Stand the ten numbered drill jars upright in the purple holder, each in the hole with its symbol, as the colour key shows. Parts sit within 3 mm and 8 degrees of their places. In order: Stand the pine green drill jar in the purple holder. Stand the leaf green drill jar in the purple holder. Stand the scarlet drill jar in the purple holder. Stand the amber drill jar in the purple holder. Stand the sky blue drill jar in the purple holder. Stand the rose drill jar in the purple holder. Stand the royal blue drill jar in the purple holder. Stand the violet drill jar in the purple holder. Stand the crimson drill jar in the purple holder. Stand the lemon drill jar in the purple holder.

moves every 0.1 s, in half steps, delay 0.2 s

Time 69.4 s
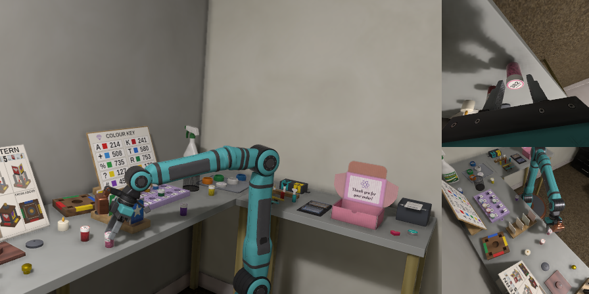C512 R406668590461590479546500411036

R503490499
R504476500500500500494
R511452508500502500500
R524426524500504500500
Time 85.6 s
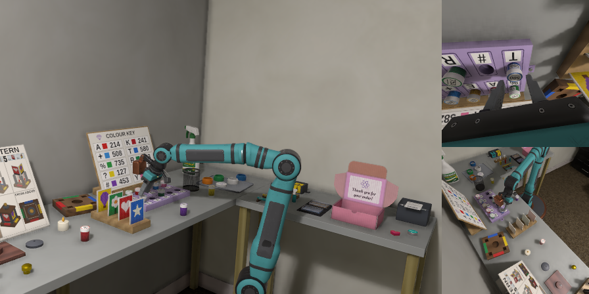C512 R419659698459589517462500407046

R614488461499486496500
R619492459499486496500
R619498458499486496500
R619502457499486496500
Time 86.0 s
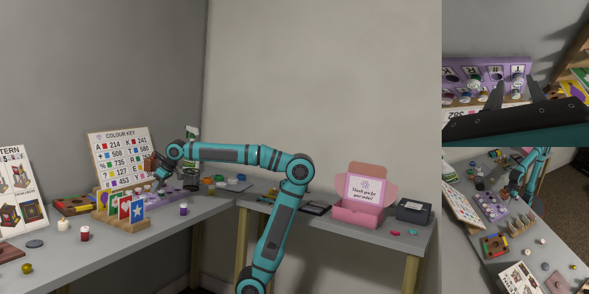C512 R437656692459590513470500405046

R615506459499486496500
R600510462499488496500
R579516469499490496500
R547524480499492496500
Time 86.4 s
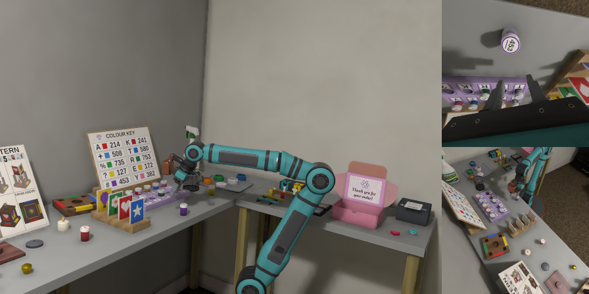C512 R459657685460591509478500402046

R520526490
hold
R500506498
hold
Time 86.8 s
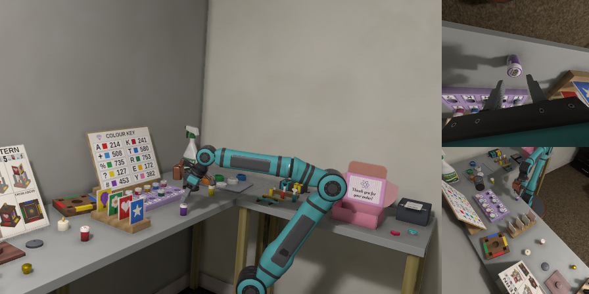C512 R467661681461592507483500402046

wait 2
R498500500
R498500498
R498500498
R498500498
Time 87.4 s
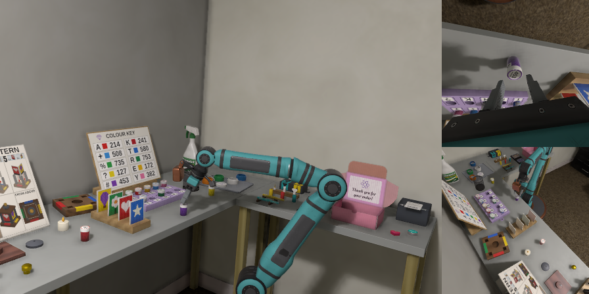C512 R467661681461592507483500402046

hold
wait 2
R502510498
R502524498
R502532498
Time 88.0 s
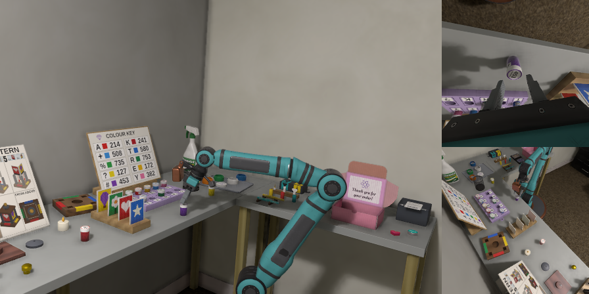C512 R467662681461592507483500402046

R500530498
R500520500
R500510500
hold
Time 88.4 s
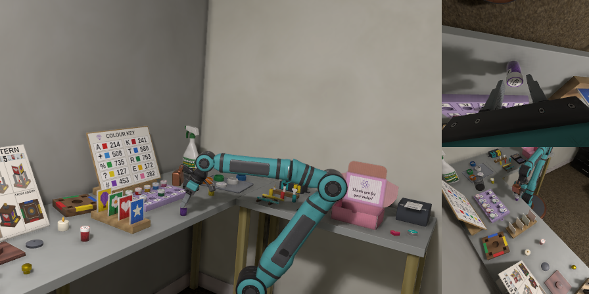C512 R467667681461592507483500402046

hold
R500500498500500500483
hold
hold
hold
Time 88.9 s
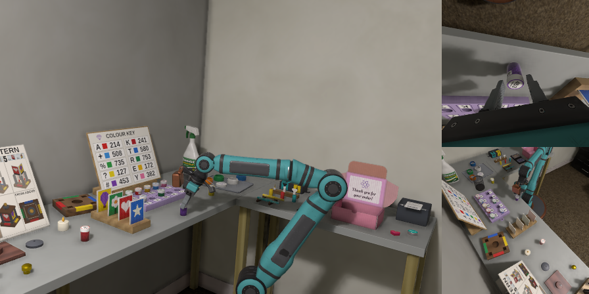C512 R467668681461592507483500402034

R500492498
R500480500500500500495
R494456503
R485430509500502500500
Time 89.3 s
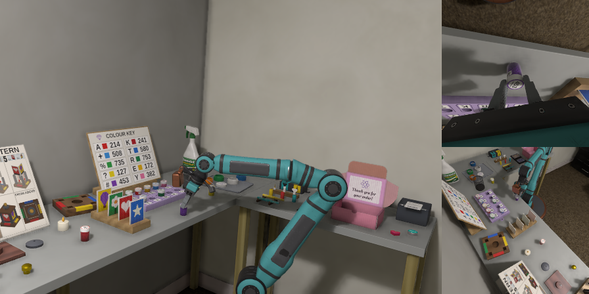C512 R467667681461592507483500402033

R469414522500506500500
R450414538500510500500
R431432552500514500500
R415456563500518500500
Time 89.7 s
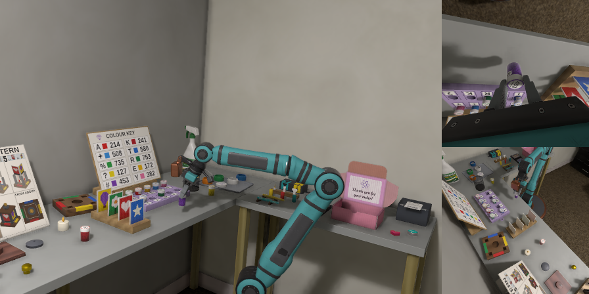C512 R462653685461592508480500402033

R405478569502520500500
R402492574502520501500
R401504574502518501500
R404514572501518502500
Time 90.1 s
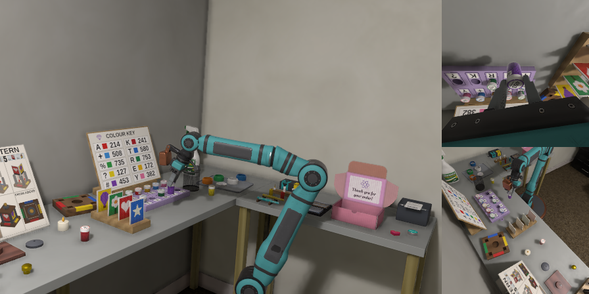C512 R445647697463592512468500405033

R415530565501518502500
R433550553501514502500
R456554534503510501500
R479548516
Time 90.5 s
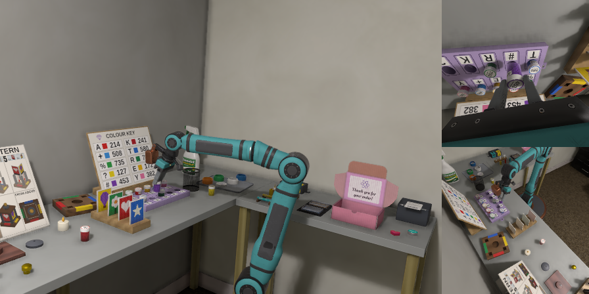C512 R429653710464592516458500409033

R495530504
R502516499
hold
hold
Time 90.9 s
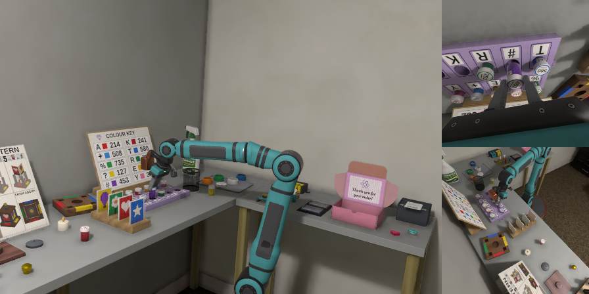C512 R426660712464592518456500410033

hold
hold
hold
R504496498
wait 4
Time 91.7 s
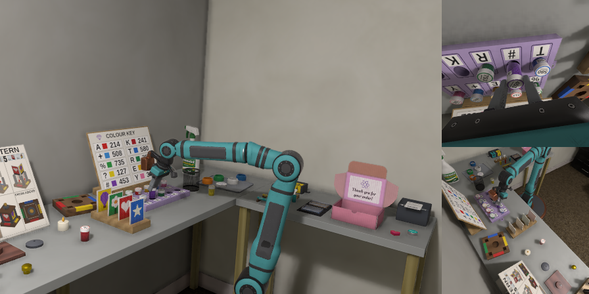C512 R426660712464592518456500410033

R503498501
R503500501
R502504499
R502508499
R502510499
R502510499
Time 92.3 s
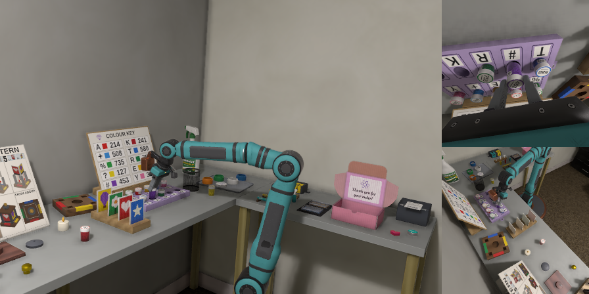C512 R426661712464592518456500410033

R502510499
R502510499
R502510499
R502510499
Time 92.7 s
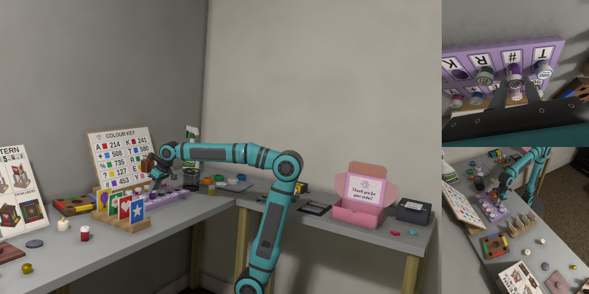C512 R426663712464592518456500410033

R502510499
R504508498
R504508498
R502508499
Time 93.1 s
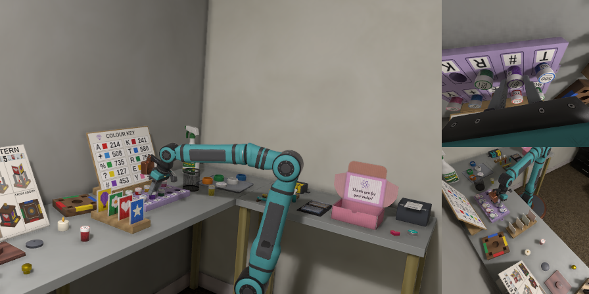C512 R426665712464592518456500410033

R502506499
hold
hold
R502500499499500498510
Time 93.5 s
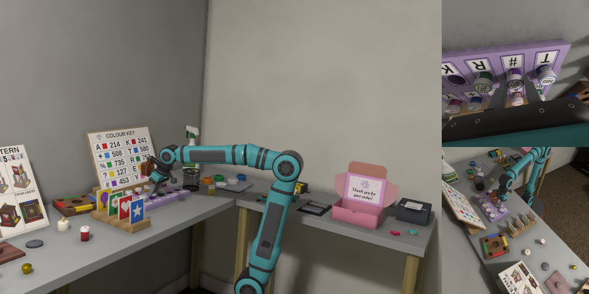C512 R426667712464591518456500410033

R502500499499500498508
hold
hold
hold
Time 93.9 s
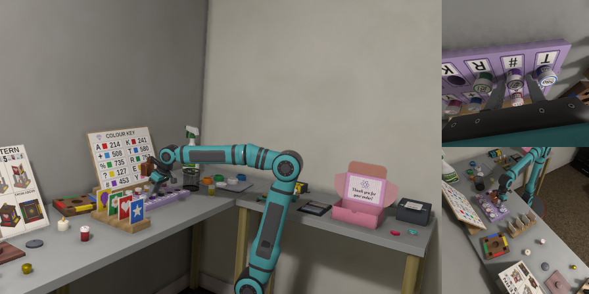C512 R426667712465592518456500410041

hold
R502484499
R501468497
R497450486501498502500
R491442469501494502505
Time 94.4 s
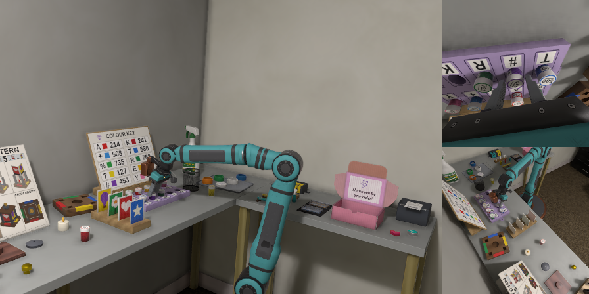C512 R426665712465592518456500410041

R479440439501486502500
R467444412498480501500
R458450392498478501500
R457454382499476503500
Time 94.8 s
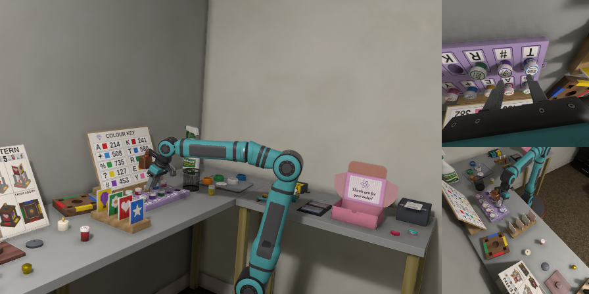C512 R423654703463591515463500407046

R456458380501474502500
R456458378501474502500
R454464378499474502500
R455468377499474502500
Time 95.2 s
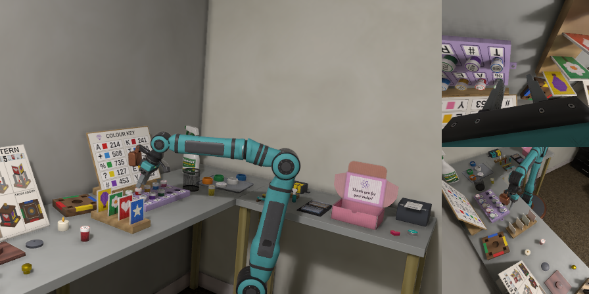C512 R414646681460591510477501403046

R454472376498474502500
R453478376498474502500
R452490374498472502500
R453496373498472502500
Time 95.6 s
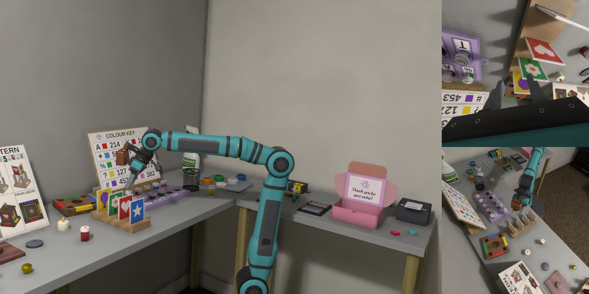C512 R405642658458591503493500400046

R453508373498472502500
R453518375498474502500
R454530379498474502500
R454538381498474502500
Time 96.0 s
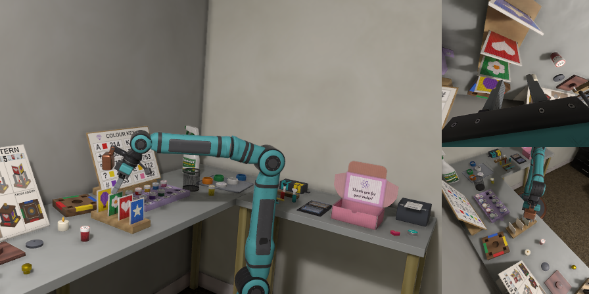C512 R396643635458590496511500401046

R456544383500474502500
R456548386500474502500
R456554396498476501500
R460556410498480501500
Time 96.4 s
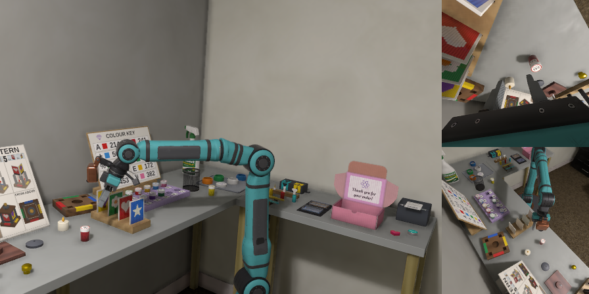C512 R387651614458590489527501404046

R469552440
R480540466499494502500
R492520486
hold
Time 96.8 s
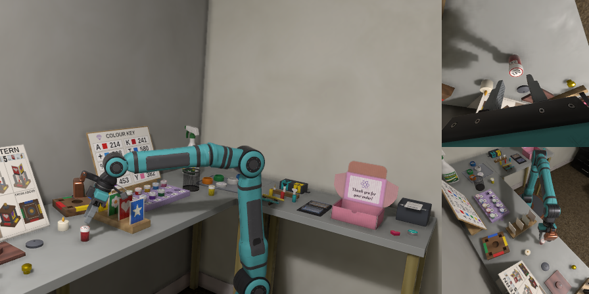C512 R381660601459590485535500406046

hold
R502498501
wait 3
R503510499
R503522499
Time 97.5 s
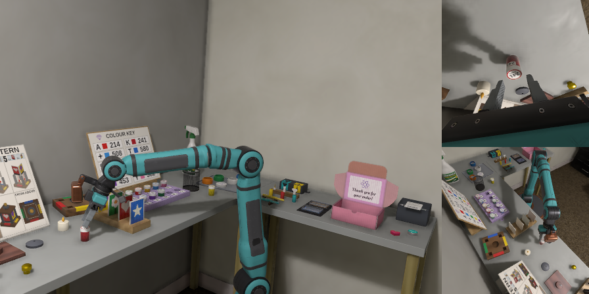C512 R380662600459590484536500407046

R503530499
R504528501
R504518501
R504508501
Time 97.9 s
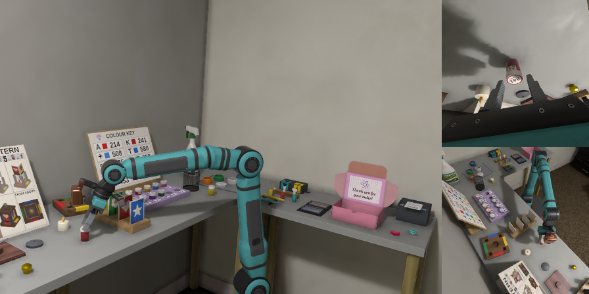C512 R380667600459590484536500407046

hold
hold
R503498499500498500482
hold
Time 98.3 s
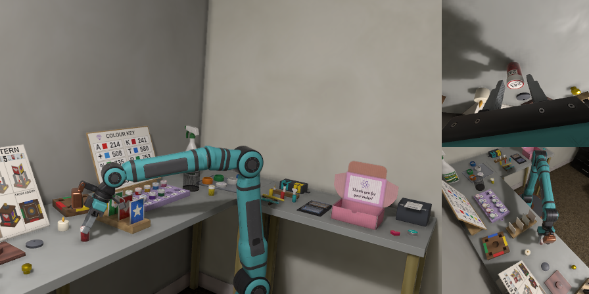C512 R380668601459590484536500407046

hold
hold
R503494499
R502482501500502500495
R505466504
